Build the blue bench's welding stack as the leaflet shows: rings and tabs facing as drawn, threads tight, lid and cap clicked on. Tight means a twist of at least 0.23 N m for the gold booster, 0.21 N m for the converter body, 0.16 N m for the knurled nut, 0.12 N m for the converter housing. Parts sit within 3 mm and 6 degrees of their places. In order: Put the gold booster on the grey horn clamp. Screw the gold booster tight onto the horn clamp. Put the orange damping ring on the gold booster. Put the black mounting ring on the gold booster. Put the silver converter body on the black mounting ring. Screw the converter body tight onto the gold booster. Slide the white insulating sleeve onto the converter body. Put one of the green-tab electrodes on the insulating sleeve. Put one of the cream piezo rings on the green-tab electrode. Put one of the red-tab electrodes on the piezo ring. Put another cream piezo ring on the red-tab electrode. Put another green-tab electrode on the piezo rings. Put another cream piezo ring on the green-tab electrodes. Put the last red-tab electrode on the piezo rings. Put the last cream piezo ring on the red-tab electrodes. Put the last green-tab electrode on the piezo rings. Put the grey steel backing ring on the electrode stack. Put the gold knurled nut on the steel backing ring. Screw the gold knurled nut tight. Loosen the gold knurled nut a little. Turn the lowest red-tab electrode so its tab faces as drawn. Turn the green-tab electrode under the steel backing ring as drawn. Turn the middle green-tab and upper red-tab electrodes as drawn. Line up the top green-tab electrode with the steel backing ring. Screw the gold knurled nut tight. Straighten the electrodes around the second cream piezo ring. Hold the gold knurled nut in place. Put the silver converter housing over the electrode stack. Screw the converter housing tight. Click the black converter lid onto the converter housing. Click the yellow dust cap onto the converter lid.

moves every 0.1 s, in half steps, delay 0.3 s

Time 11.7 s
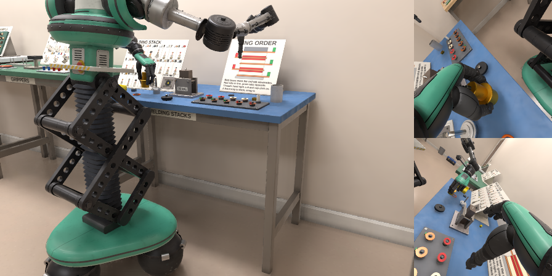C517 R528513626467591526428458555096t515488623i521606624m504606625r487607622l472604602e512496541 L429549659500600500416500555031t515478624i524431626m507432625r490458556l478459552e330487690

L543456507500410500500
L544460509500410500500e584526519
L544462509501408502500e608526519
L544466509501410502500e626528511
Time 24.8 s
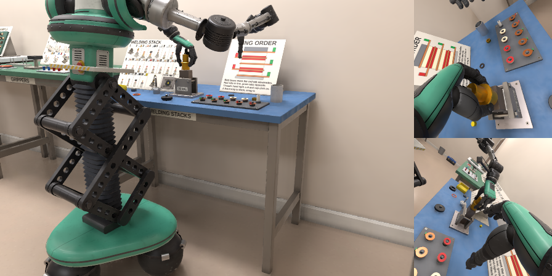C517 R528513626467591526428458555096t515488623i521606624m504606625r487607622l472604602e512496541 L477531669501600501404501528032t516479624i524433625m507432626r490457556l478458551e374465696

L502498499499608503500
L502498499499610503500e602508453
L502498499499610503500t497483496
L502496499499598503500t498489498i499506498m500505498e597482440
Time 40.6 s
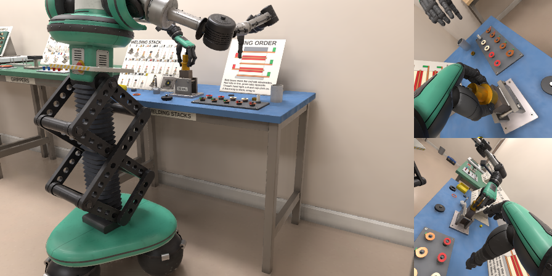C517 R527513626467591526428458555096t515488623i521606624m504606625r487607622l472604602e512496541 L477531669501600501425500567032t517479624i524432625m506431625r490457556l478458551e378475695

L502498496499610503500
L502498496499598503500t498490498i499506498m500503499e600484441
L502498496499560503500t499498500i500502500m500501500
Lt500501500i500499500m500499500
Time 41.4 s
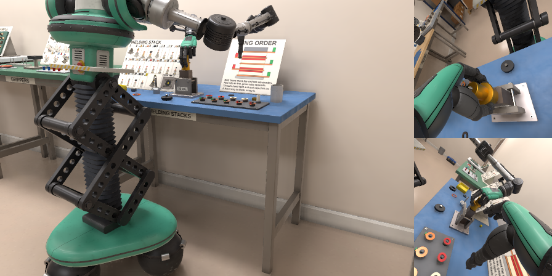C517 R528513626467591526428458555096t515488623i521606624m504606625r487607622l472604602e513496541 L477531669502600500518500598036t517480624i525429625m506429625r490457556l478458551e404477682

Lt498511500i499489500m500490500r500503503l501503503
Lt498508500r500502506l500502505
Lt499502500r500501504l500501503
Lr500500503l500500502
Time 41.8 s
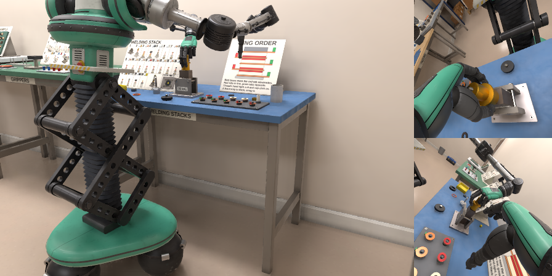C517 R528513626467591526428458555096t515488623i521606624m504606625r487607622l472604602e513496541 L477531668501600500518500598050t516487624i525421626m506422625r490459558l478460552e404477682

Lr500500502l501500502
Lr500500502
Lr500500502l500500502
L500500500500488500500r500500502l500500502
L500500500500448500500r500500502
L500500500500410500500l500500502e415500553
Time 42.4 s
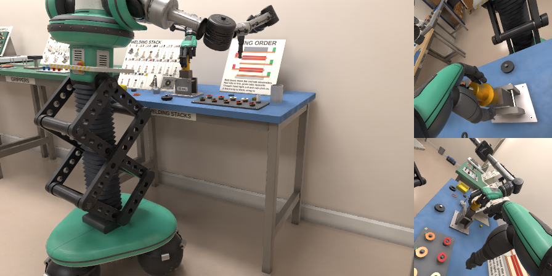C517 R528513626467591526428458555096t515488623i521606624m504606625r487607622l472604602e513496541 L477531668501600500518500598056t516489624i524418625m506418625r490460563l479461557e404477682

L498498501500392500500
L498498501499390498500
L500500500499392498500e412476536
L502498499499396498500e430452526
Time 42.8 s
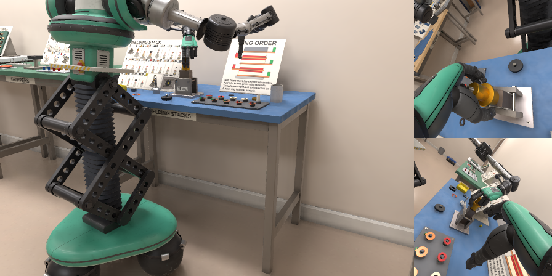C517 R528513626467591526428458555096t515488623i521606624m504606625r487607622l472604602e512495541 L477531669500600501476499597056t516489624i524418625m506418625r490460566l478461559e390477690

L501496497499408498500e453436515
L499498498499418498500
L499498498499424498500
L501500497499424498500e494486501
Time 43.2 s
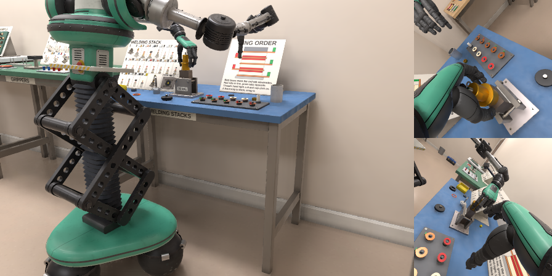C517 R528513626467591526428458555096t515488623i521606624m504606625r487607622l472604602e512496541 L478531669500600501416500555056t516489624i524418625m506418625r490460566l478461560e376469696

L501498497500424500500e501518502
L502500499500416500500
L503496501500402500500
L502498499500392500500
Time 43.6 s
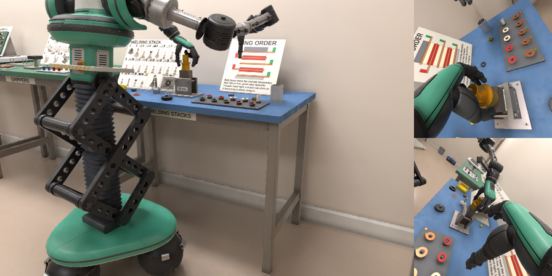C517 R528513626467591526428458555096t515488623i521606624m504606625r487607622l472604602e512496541 L477531668501600500401501511056t516489624i524418625m506418625r490460566l478461560e375463696

L500498500502390499500e575508473
L500500500501390502500
L500498500501388502500e588512457
L497502499499388503500t499495500i500505500m500505501
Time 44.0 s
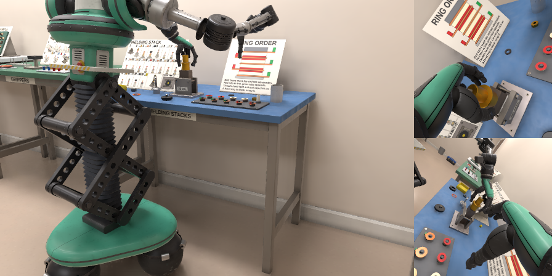C517 R528513626467591526428458555096t515488623i521606624m504606625r487607622l472604602e513496541 L478531668501600499421500439056t516489624i524418625m506418625r490460566l478461560e385467693

L497500499501390502500e582522446
L496502498500390504500t500495500i500505500m500505500e577502442
L497500499499388503500t500496500i500505500m500506500e572496440
L497498499499408503500t500496500i500505500m500505500
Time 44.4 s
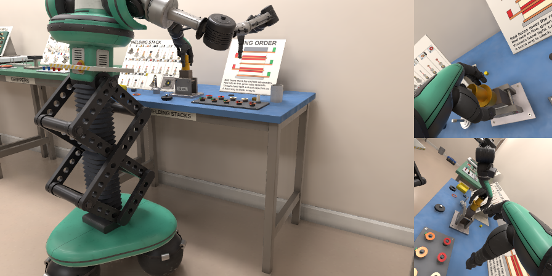C517 R528513626467591526428458555096t515488623i521606624m504606625r487607622l472604602e512495541 L478531669503600499487499401051t515486624i524420626m506420625r490460566l478461560e401471684

L498500497499450503500t500496500i500505500m500505500
Lt500496500i500505500m500506500
Lt500496500i500505500m500501500
Lt500499500i500501500
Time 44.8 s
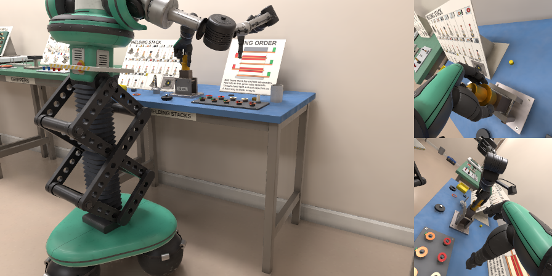C517 R528513626467591526428458555096t515488623i521606624m504606625r487607622l472604602e513496541 L477531669502600500553499415039t515481624i524427625m506427626r490460566l478461560e412472675

Lt500494499i499503499m500504498l501500499
Lt501488497i499506498m500508497r500500497l501500497
hold
L499498498t500489498i499507499m500508498r500500497l501500497
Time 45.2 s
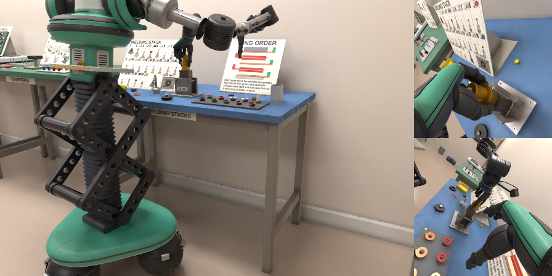C517 R528513626467591526428458555096t515488623i521606624m504606625r487607622l472604602e513496541 L477531669501600500554499416036t515479625i524429626m506427626r490460566l478461560e412472675

Lr500500497l501500497
Lr500500497
Lt500487497i499508498m500508497r500500497l500500498
Lt500486497m500509497r500500497l500500498
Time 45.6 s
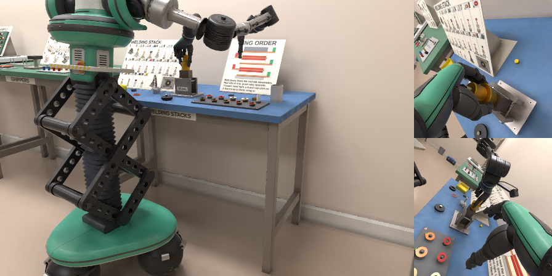C517 R528513626467591526428458555096t515488623i521606624m504606625r487607622l472604602e512496541 L477531669501600500554500416033t515477624i524430625m506429625r490460562l479461556e412472675

Ll500500498
Lr499499498l500499498
hold
hold
Lr500498499l500499499
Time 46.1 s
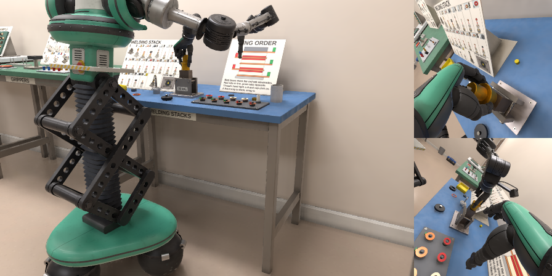C517 R528513626467591526428458555096t515488623i521606624m504606625r487607622l472604602e513496541 L477531669501600500554500416032t515477624i524430625m507429625r490460557l479460552e412472675

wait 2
L499496498500544500500t501482496i499510498m499511497r500499499l500499500e481470520
L500498500500586500500t502474492i498514496m499515495e460448539
L500498500500608500500t502473492
L500496500499610498500t502472491i498515496m500516495
L500496500497610499500
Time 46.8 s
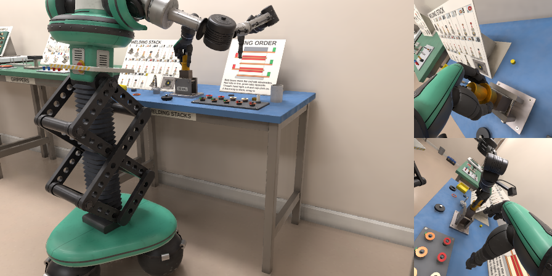C517 R528513626467591526428458555096t515488623i521606624m504606625r487607622l472604602e513496541 L477531669501600500528500404031t516476624i524431625m506429625r490457556l478458551e409467678

L501496502497610499500
L503496501500610500500e414482543
L503496501499610498500
L503496501497608499500
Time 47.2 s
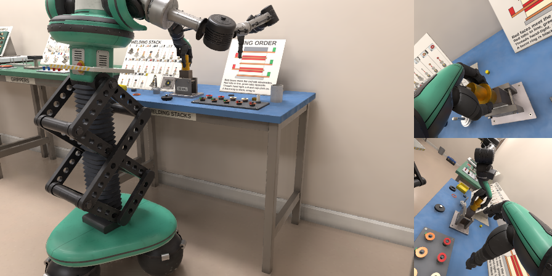C517 R528513626467591526428458555096t515488623i521606624m504606625r487607622l472604602e513496541 L477531668501600500452500412031t516477624i523432625m506430625r490457556l478458551e394462689

L503498501497606499500e434494522
L503498501498596501500
L503498501498584501500
L504496502498576501500t500470490m500513495
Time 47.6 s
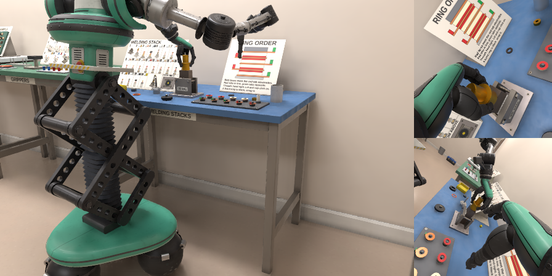C517 R527513626467591526428458555096t515488623i521606624m504606625r487607622l472604602e512495541 L477531668501600501404501471031t516478624i523433625m506431625r490457556l478458551e378460695

L504496502497574499500
L505496501497572502500e502560503
L505498501497574502500e515580498
L504498502499586503500
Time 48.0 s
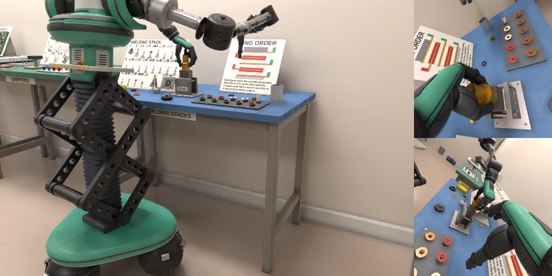C517 R528513626467591526428458555096t515488623i521606624m504606625r487607622l472604602e512495541 L477531668502600501404501528031t516478624i523433625m506431625r490457556l478458551e375462696

L504498502499598503500
L504498500499606503500
L504498500499606503500
L503498498499594503500t498471490e593500454
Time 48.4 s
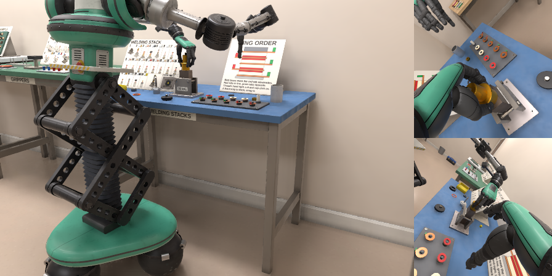C517 R527513626467591526428458555096t515488623i521606624m504606625r487607622l472604602e512496541 L477532669502600501436500577031t517477624i524432625m506431625r490457556l478458551e381476694

L503496498499576503500
L502496496502560503500t494471491i499514496
L502496496502546503500e552486466
L502496496502528503500t491472491i499515496
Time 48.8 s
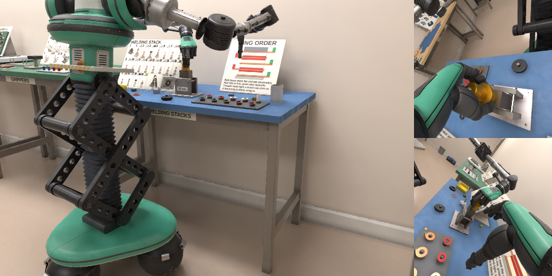C517 R528513626467591526428458555096t515488623i521606624m504606625r487607622l472604602e512495541 L477532669502600499496501600030t520476624i523431625m506431625r490457556l478458551e397478687

hold
hold
Lt493479494i498511497m500510497
Lt497493498i499504499m500503499
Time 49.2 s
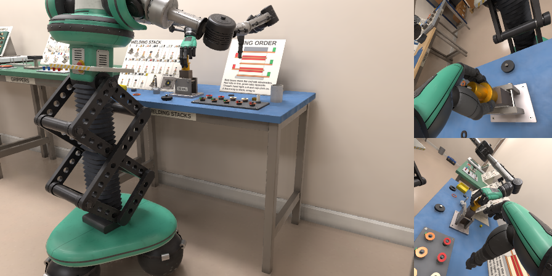C517 R528513626467591526428458555096t515488623i521606624m504606625r487607622l472604602e512496541 L477532669501600499517501599029t521476624i525431625m505431625r490457556l478458551e403477682

Lt500501500i500499500m500499500
Lt500501500i500499500
L500496496501502502500t499501500i500498500m500498500
Lt499501500i500498500m500498500
Lt497504500i500494500m500494500r500501501l500501501
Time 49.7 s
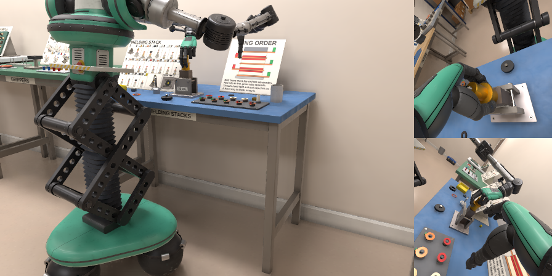C517 R528513626467591526428458555096t515488623i521606624m504606625r487607622l472604602e512495541 L477532669501600500517500598033t522478624i525430625m505430625r490457556l478458551e403477682

Lt494506500i499493500m501493500r500503503l500500503
Lt493506500r500502506l500501504
Lt495503500r500501504l501503504
Lt498500500r500500503l501502504
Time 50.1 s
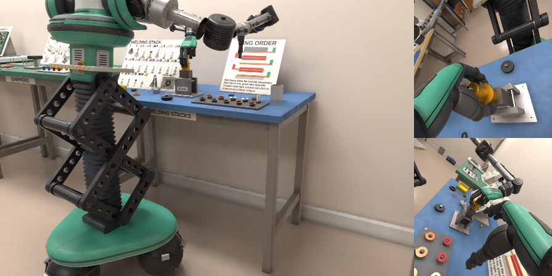C517 R528513626467591526428458555096t515488623i521606624m504606625r487607622l472604602e512495541 L477531668501600500518500598044t520483624i525424625m505424625r490459557l478459552e404477682

Lr500500502l501501504
Lr500500502l500500502
Lr500500502l500500502
Lr500500502
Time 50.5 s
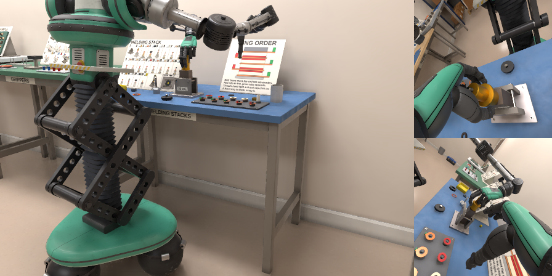C517 R528513626467591526428458555096t515488623i521606624m504606625r487607622l472604602e512495541 L477531668500600500518500598049t515486624i524421625m506422625r490460562l479461558e404477682

Lr500500502
Lr500500502
hold
L499500503
hold
L500500500
hold
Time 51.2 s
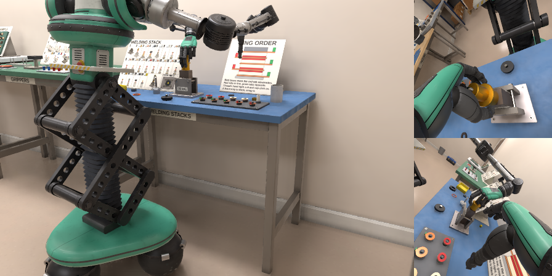C517 R528513626467591526428458555096t515488623i521606624m504606625r487607622l472604602e512495541 L477532668500600500518500598049t515485624i524421625m506422625r490460566l478461560e404477682

hold
L500480500
L500454500
L498424501
L498410501e498454504
L500418500
